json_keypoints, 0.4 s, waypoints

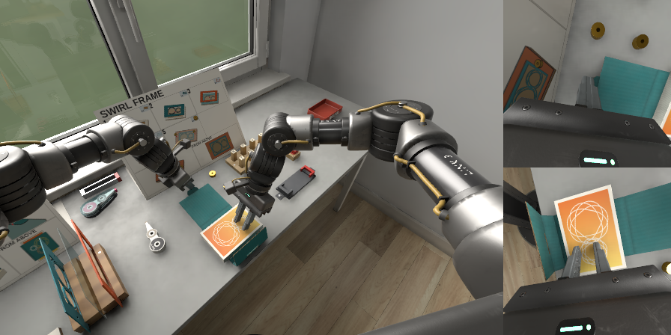R 466 -67 38, -22 38 -90, 86 51 0, 24. L 647 74 24, 18 -29 -94, -86 -51 -1, 0. Base. Camera 126 -17 640, 66 -15 -74, -22 -97 0
{"right": {"points": [493.0, -112.1, 145.9, 447.1, -77.7, 38.3, 484.9, -55.4, 38.2]}, "left": {"points": [624.9, 108.3, 137.1, 638.4, 68.7, 24.2, 655.6, 78.9, 24.5]}, "base": [0.0, 0.0, 0.000]}

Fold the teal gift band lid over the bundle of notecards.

{"right": {"points": [493.5, -112.4, 135.9, 448.0, -77.8, 28.1, 486.1, -55.8, 28.1]}, "left": {"points": [624.8, 107.1, 138.9, 636.7, 66.9, 26.0, 654.1, 77.0, 26.0]}}
